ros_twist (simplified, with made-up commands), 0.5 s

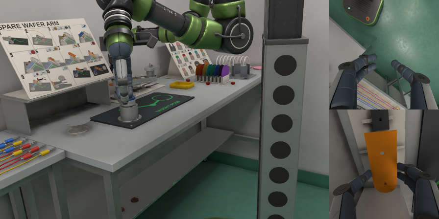R 623 -324 83, 1 0 -100, -93 37 -1, 51, tips 0 -34 145, 12 34 147, -12 34 147. L 261 460 230, 0 -1 -100, -37 93 -1, 31, tips 0 25 145, 12 -24 146, -12 -24 146. Base. Camera -12 1098 403, 26 -92 -30, -97 -25 -6

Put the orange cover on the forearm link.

right_twist: {linear: {x: -0.026, y: 0.000, z: 0.017}, angular: {x: 0.00, y: 0.00, z: -0.03}}
right_gripper: {position: 0.036}
right_thumb: {thumb_x: 0.000, thumb_y: 0.000, thumb_z: 0.000}
right_index: {index_x: 0.000, index_y: 0.000, index_z: 0.000}
right_middle: {middle_x: 0.000, middle_y: 0.000, middle_z: 0.000}
left_twist: {linear: {x: 0.000, y: 0.000, z: 0.000}, angular: {x: 0.00, y: 0.00, z: 0.00}}
left_gripper: {position: 0.031}
left_thumb: {thumb_x: 0.000, thumb_y: 0.000, thumb_z: 0.000}
left_index: {index_x: 0.000, index_y: 0.000, index_z: 0.000}
left_middle: {middle_x: 0.000, middle_y: 0.000, middle_z: 0.000}
cmd_vel: {linear: {x: 0.000, y: 0.000}, angular: {z: 0.000}}
